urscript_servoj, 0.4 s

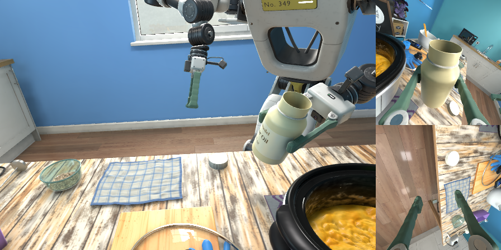R joints 130 27 -109 116 -64 -22 -141, 582 -127 927, 41 14 -90, 59 72 37, 90. L joints 46 46 -28 118 -16 -29 -104, 680 237 982, 86 -43 -28, -33 -88 34, 83. Torso joints 422. Camera 1137 412 1234, -62 -64 -45, -69 72 -5
servoj([2.2642, 0.4638, -1.9094, 2.0330, -1.1092, -0.3920, -2.4624]) # right
rq_move(69) # right
servoj([0.8107, 0.8110, -0.4872, 2.0509, -0.2816, -0.5105, -1.8198]) # left
rq_move(85) # left
set_torso([0.422])

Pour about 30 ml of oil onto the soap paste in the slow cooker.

servoj([2.3129, 0.7338, -1.9216, 2.2778, -1.1279, -0.5110, -2.4853]) # right
servoj([0.9511, 0.8598, -0.4202, 2.0481, -0.5799, -0.5548, -1.2982]) # left
rq_move(104) # left
